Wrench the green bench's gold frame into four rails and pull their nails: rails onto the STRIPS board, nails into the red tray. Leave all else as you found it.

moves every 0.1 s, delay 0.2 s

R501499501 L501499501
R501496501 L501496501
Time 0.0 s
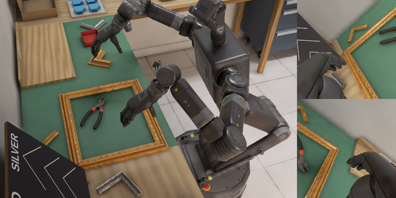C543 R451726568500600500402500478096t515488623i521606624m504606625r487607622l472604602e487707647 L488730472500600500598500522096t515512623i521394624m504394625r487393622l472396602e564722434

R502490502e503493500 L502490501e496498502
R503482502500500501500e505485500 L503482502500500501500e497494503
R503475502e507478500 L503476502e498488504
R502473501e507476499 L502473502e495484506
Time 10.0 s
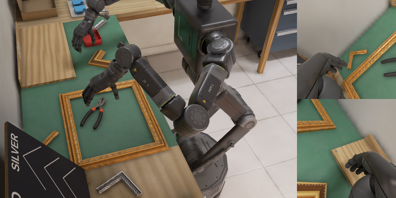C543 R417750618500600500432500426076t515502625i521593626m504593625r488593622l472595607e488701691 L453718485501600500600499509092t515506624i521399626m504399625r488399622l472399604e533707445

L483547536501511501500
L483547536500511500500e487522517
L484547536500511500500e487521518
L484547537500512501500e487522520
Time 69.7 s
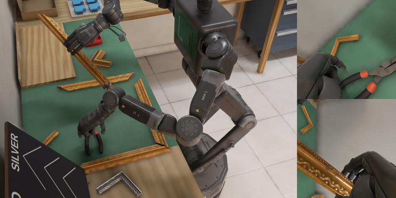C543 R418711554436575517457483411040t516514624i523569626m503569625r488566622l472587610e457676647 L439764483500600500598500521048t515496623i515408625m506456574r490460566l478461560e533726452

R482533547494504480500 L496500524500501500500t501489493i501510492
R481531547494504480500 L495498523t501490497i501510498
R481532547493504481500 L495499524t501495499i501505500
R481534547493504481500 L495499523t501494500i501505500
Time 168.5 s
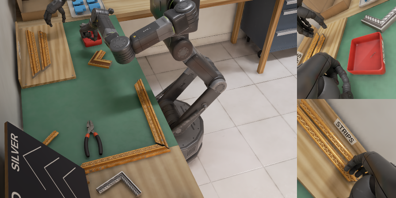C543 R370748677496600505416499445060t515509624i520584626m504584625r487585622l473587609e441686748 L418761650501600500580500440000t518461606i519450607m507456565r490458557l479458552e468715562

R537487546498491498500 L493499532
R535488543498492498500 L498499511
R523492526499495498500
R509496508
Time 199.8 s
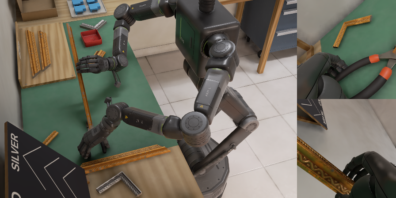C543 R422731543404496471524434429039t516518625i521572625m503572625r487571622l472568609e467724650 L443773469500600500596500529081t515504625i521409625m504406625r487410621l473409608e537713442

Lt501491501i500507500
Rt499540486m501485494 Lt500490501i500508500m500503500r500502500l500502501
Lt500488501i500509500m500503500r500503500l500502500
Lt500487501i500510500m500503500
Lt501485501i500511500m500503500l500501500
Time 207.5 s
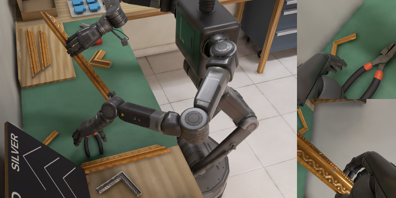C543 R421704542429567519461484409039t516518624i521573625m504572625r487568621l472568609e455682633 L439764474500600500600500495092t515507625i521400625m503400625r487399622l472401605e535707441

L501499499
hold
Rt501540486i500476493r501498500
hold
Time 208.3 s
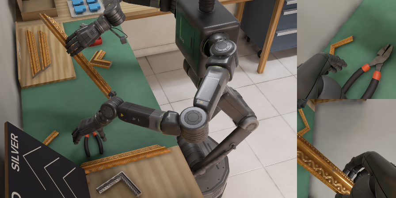C543 R421704543430569519460484410040t516518624i522573626m505572625r487568621l472568609e455683634 L439764475500600500600500492092t515507625i521400625m503399625r488399621l472401605e535707441

R501499502
hold
Lt500501500i500499500m500506500r500501500
Lt500502499i498497499m501528493r500518499l500507503
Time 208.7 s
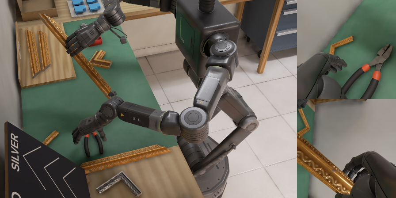C543 R421705543430569519460484410040t516518624i522573626m505572625r487568622l472568609e455683634 L439764475500600500600500492092t515507625i521400625m503399625r488399621l472401605e535707441

Lt500504499i496496499m502550472r501548484l503532503
Lt500504499i495496499m502545457r502555459l507556482
Lm504524463r501535450l506548458
Lm501506479r501511465l504522456
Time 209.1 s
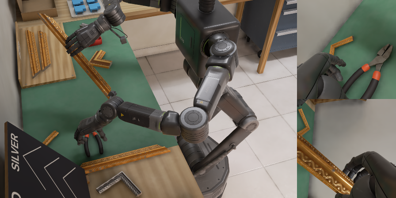C543 R421705543430569519460484410040t516518624i522573626m505572625r487568622l472568609e455683634 L439764475500600500600500492075t515510624i518396624m503443606r488438612l474426610e535707441

Lm500501491r501501486l500503476
Lr501500496l500499490
R499501504500500499500 L500499503500502500500t500498501i500503501r500500498l500499495
R493514521497502492500 L497499511500512500500t500493501i500508501
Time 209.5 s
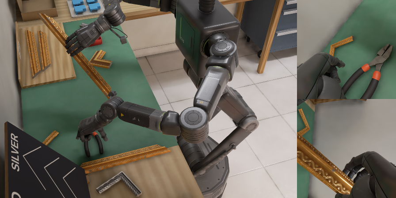C543 R421705543430569519460484410040t516518624i522573626m505572625r487568622l472568609e455683634 L439764475500600500600500492070t515512623i515396624m506456575r490460568l479462563e535707441

R485528540494504484500 L494499521500523500500t500488501i500512501l500500499
R481536551492504479500 L493498526500529500500t500487501i500511497
R480537553492504478500 L493498527500531500500i500510491
R481537551492504479500e520514545 L493498525500531500500i500511484
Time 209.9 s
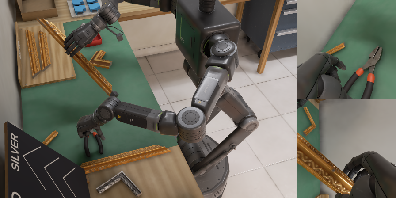C543 R417713554442580517455486412040t516518624i522573626m505572625r487568622l472568609e457687643 L437764480500600500596500470056t515503624i515408626m506456575r490460566l478461560e533707442

R482537549493504480500 L494499524500530500500t500499497i501510486
R482537549493505479500 L494499524500530501500t500495493i501510492
R481537549493505479500 L494500525500531501500t500490485i501510497
R481537550493504479500 L493499525500531500500t500490484i500506499
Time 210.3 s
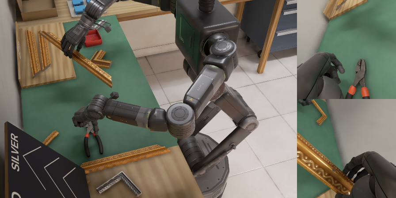C543 R410730575470595510446492416040t516518624i522573626m505572625r487568622l472568609e465694661 L434764491500600500574500432041t515495624i516423609m506456575r490460566l478461560e525709447

R482535547493504481500 L494499524500530500500t501491489i501505500
R489521529495503488500 L495501519500524501500t501491495i500504500
R498507510 L497504513500517501500t501490499
L500507505500509500500t500497499i500503499m500500499
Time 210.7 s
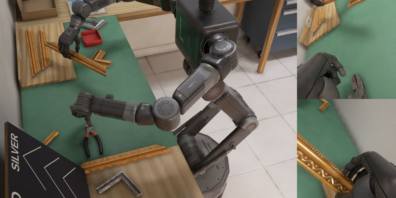C543 R403746595499600501440500420040t516518624i522573626m505572625r487568622l472568609e471699670 L431764501500600501538501408023t516482607i517432608m506456575r490460566l478461560e514712458

L502509500t501491497i502511495m500500497r500500498l501500498
L502506499t500499500i500501500m500501500r501500500l501500500
Lt501498501m500500501
Lt500500501i499495502r500500501l500500501
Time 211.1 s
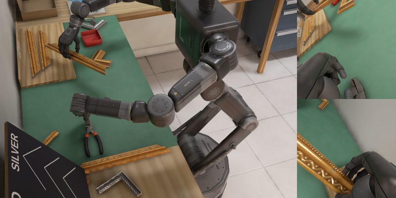C543 R403747595500600500439500420040t516518624i522573626m505572625r487568622l472568609e472700670 L431767503500600501527501404009t517472605i518440605m506456573r490460565l479461559e509713463

hold
L501499499
L501499499
hold
R502498497
hold
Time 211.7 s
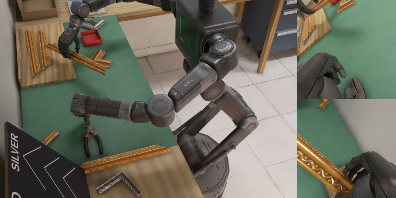C543 R403747595500600500439500420040t516518624i522573626m505572625r487568622l472568609e472700670 L431767504500600501527500404011t517472606i518435607m506456574r490460566l479461560e509713463

hold
hold
L502504499499499500500
L503508498499498500500
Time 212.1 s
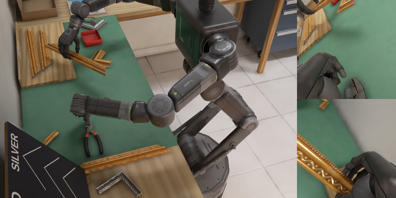C543 R403747595500600500440500420040t516518624i522573626m505572625r487568622l472568609e472700670 L430767504500600501527500404011t517472606i518435607m506456574r490460566l479461560e509713463

L503510498e501502499
L502509499
L501507499
L501507500
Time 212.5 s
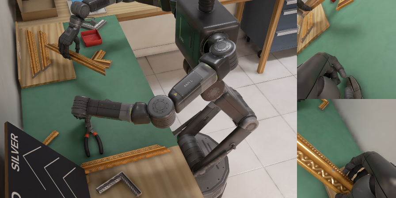C543 R403747595500600500440500420040t516518624i522573626m505572625r487568622l472568609e472700670 L431771503500600500529500404011t517472606i518435607m506456574r490460566l479461560e510714463

L501504500
hold
hold
hold
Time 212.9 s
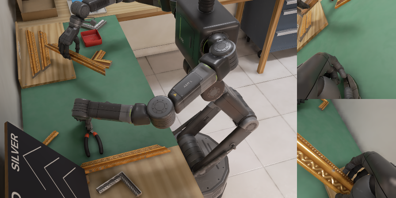C543 R403747595500600500440500420040t516518624i522573626m505572625r487568622l472568609e472700670 L431774503500600500529500404011t517472606i518435607m506456574r490460566l479461560e509716464

hold
L502499498
L502499497
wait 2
L501499499
Lt500495500i500505500
hold
Li500505500
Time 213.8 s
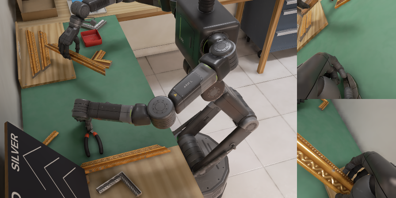C543 R403747595500600500440500420040t516518624i522573626m505572625r487568622l472568609e472700670 L431774503500600500529500404011t517472606i518435607m506456574r490460566l479461560e510716463

Li500505500
Lt500499500i500505500
Lt500498500i500505500
Lt500497500i500505500
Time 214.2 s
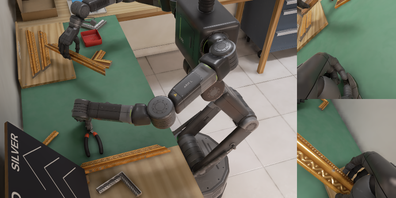C543 R403747595500600500440500420040t516518624i522573626m505572625r487568622l472568609e472700670 L431774503500600500529500404003t517467606i518441608m506456574r490460566l479461560e510716463

Lt501497500i501505500
Lt500497500
Lt500497500
Lt500501499i500501499
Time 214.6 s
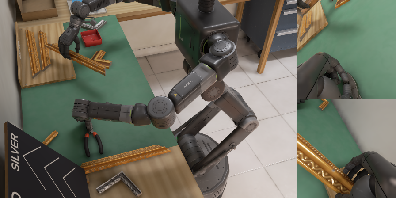C543 R403747595500600500440500420040t516518624i522573626m505572625r487568622l472568609e472700670 L431774503500600500529500404000t517464606i519447608m506456574r490460566l479461560e510716463

Lt500499498i500503498m500500498r500500498l500500499
Lt501498498i501504498m500500497r500500497l501500497
Lt501496498m500500497r500500497
Lm500500497r500500497l501499497
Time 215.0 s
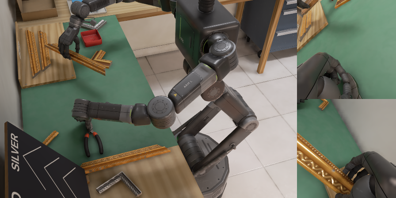C543 R403747595500600500440500420040t516518624i522573626m505572625r487568622l472568609e472700670 L431774503500600500529500404000t517464606i519448608m506456574r490460566l479461559e510716463

Lt500497499m500500497r500500497
L502497499t500499500i500502499m500500497r500500497l500500498
L502494499r500499498l500499498
L501492499l500499499
